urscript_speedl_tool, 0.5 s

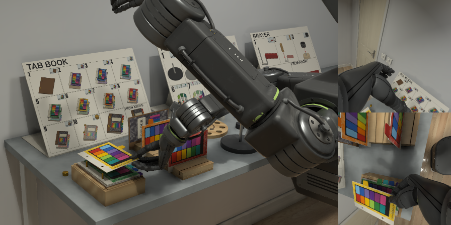R -65 545 1114, -96 28 2, 28 94 20, 0, tips 14 38 104, 17 46 105, 5 44 106, -10 39 102, -23 41 92. L -81 153 1219, -15 53 84, 98 0 18, 81, tips 13 10 103, 18 -89 104, 3 -90 105, -11 -90 102, -24 -88 86. Base. Camera 643, 2 35 94, 100 -4 0

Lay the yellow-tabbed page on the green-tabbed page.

speedl(in_tool([-0.005, 0.010, 0.003, 0.01, 0.01, -0.09]), a=5) # right
rq_move(255) # right
set_thumb([0.000, 0.000, 0.000]) # right
set_index([0.000, 0.000, 0.000]) # right
set_middle([0.000, 0.000, 0.000]) # right
set_ring([0.000, 0.000, 0.000]) # right
set_little([0.000, 0.000, 0.000]) # right
speedl(in_tool([0.000, 0.000, 0.000, 0.00, 0.00, 0.00]), a=5) # left
rq_move(0) # left
set_thumb([0.000, 0.000, 0.000]) # left
set_index([0.000, 0.000, 0.000]) # left
set_middle([0.000, 0.000, 0.000]) # left
set_ring([0.000, 0.000, 0.000]) # left
set_little([0.000, 0.000, 0.000]) # left
set_base([0.000, 0.000, 0.000])
